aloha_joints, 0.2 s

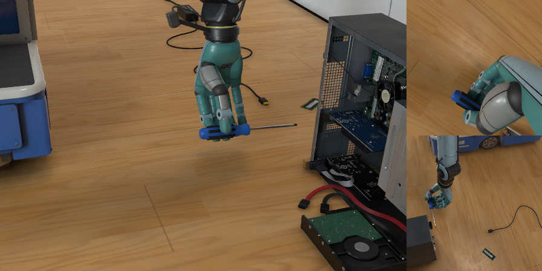R joints -82 81 33 51 -38 18 -62, 420 575 90, 74 0 -67, -67 -2 -74, 20, tips 17 37 148, 25 74 149, 5 75 149, -15 72 145, -33 73 130. Camera 1283 236 573, -83 29 -47, 32 95 3
[-1.432, 1.412, 0.571, 0.897, -0.655, 0.307, -1.091, 0.18, 0.017, 0.037, 0.148, 0.025, 0.074, 0.149, 0.005, 0.075, 0.149, -0.015, 0.072, 0.145, -0.033, 0.073, 0.130]

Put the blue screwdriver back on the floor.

[-1.511, 1.432, 0.692, 0.699, -0.968, 0.504, -0.739, 0.05, 0.018, 0.062, 0.139, 0.024, 0.061, 0.144, 0.005, 0.068, 0.147, -0.015, 0.070, 0.144, -0.033, 0.073, 0.130]
